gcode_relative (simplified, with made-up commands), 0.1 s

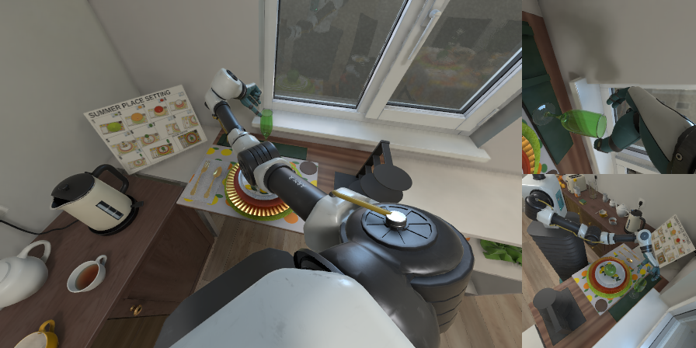R 645 -411 252, -29 -57 -77, 89 -45 0, 74, tips 15 3 125, 23 91 125, 6 91 125, -10 40 66, -22 39 60. Base. Camera 56 -44 681, 51 -33 -79, -54 -84 0

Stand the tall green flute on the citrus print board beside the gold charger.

G91 G1 X-3.0 Y-7.1 Z-10.3 A0.0 B0.0 C0.0 S74.0
